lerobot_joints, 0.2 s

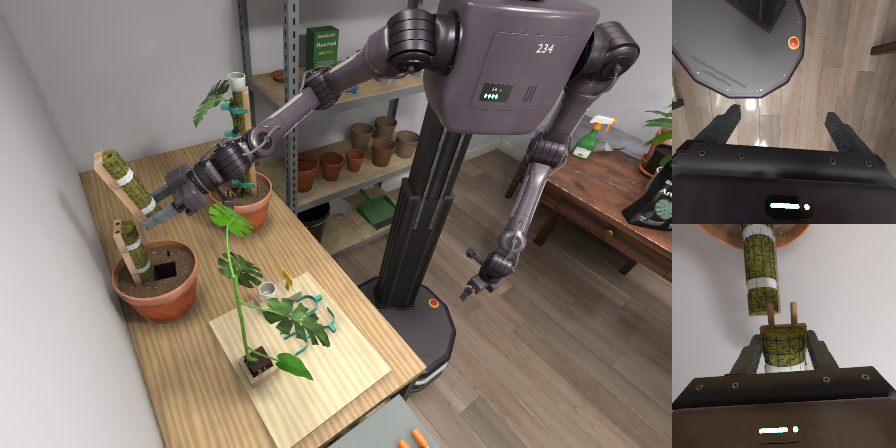R joints -47 31 49 101 4 -40 61, 258 -779 1125, 32 -84 -43, 94 35 0, 56. L joints -16 10 -29 60 -7 -57 63, 141 168 667, -26 9 -96, -44 88 20, 110. Torso joints 939. Base. Camera 870 -473 1665, -72 12 -68, 9 99 8
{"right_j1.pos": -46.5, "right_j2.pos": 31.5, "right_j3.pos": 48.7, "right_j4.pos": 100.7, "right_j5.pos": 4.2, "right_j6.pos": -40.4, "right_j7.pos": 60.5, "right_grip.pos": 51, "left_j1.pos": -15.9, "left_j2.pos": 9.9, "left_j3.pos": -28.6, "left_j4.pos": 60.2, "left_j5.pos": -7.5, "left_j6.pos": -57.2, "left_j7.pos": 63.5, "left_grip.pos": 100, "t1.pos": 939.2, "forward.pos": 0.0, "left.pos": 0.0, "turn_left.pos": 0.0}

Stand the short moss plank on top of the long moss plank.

{"right_j1.pos": -45.9, "right_j2.pos": 34.8, "right_j3.pos": 43.6, "right_j4.pos": 93.9, "right_j5.pos": 18.6, "right_j6.pos": -33.8, "right_j7.pos": 56.7, "right_grip.pos": 42, "left_j1.pos": -16.0, "left_j2.pos": 10.0, "left_j3.pos": -28.5, "left_j4.pos": 60.4, "left_j5.pos": -7.5, "left_j6.pos": -57.2, "left_j7.pos": 63.5, "left_grip.pos": 100, "t1.pos": 938.7, "forward.pos": -0.1, "left.pos": -0.1, "turn_left.pos": 0.0}
